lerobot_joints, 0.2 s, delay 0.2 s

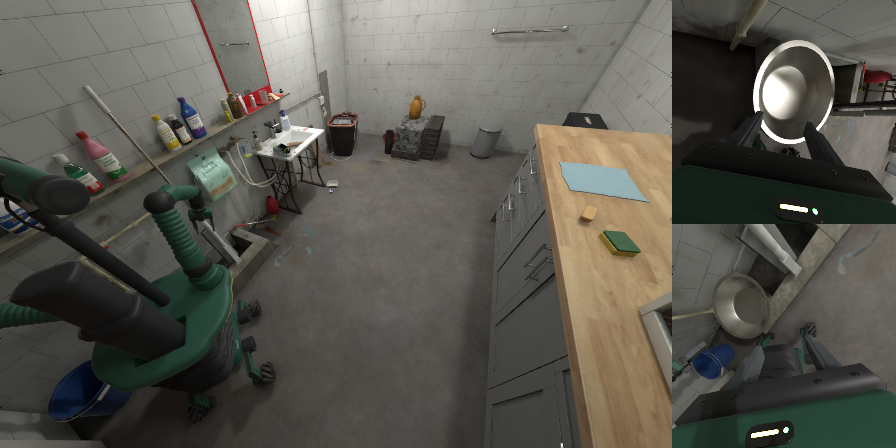R joints 8 10 -2 114 16 60 -18, 418 -193 755, -1 24 -97, 0 -97 -24, 70. L joints 87 64 39 125 -31 10 -5, 362 338 483, 36 -38 -85, 37 -78 50, 70. Torso joints 354. Base. Camera -745 -593 1648, 66 -23 -71, -41 -91 -9
{"right_j1.pos": 7.6, "right_j2.pos": 9.9, "right_j3.pos": -1.9, "right_j4.pos": 114.2, "right_j5.pos": 16.2, "right_j6.pos": 59.8, "right_j7.pos": -18.2, "right_grip.pos": 64, "left_j1.pos": 87.1, "left_j2.pos": 64.4, "left_j3.pos": 39.0, "left_j4.pos": 125.3, "left_j5.pos": -30.9, "left_j6.pos": 10.1, "left_j7.pos": -5.1, "left_grip.pos": 64, "t1.pos": 354.2, "forward.pos": 0.0, "left.pos": 0.0, "turn_left.pos": 0.0}

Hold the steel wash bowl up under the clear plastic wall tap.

{"right_j1.pos": 6.5, "right_j2.pos": 22.7, "right_j3.pos": 2.1, "right_j4.pos": 117.1, "right_j5.pos": 24.3, "right_j6.pos": 44.5, "right_j7.pos": -22.5, "right_grip.pos": 64, "left_j1.pos": 84.6, "left_j2.pos": 69.8, "left_j3.pos": 36.0, "left_j4.pos": 120.3, "left_j5.pos": -32.0, "left_j6.pos": 8.8, "left_j7.pos": -6.4, "left_grip.pos": 64, "t1.pos": 354.2, "forward.pos": 0.1, "left.pos": 0.0, "turn_left.pos": 0.0}
